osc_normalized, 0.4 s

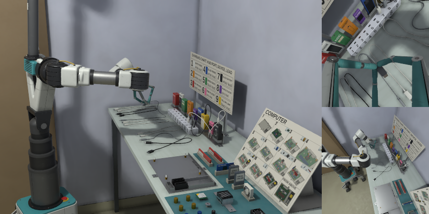R 633 -154 101, 48 -23 -85, -86 6 -50, 3, tips 0 -2 165, 11 5 167, -9 4 167. Base. Camera -619 -1906 796, 57 76 -31, 80 -60 1

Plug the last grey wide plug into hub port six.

[0.235, -0.350, 0.075, -0.131, -0.406, -0.080, 1.00, 0.000, 0.000, 0.000, 0.000, 0.000, 0.000, 0.000, 0.000, 0.000, 0.000, 0.000, 0.000]
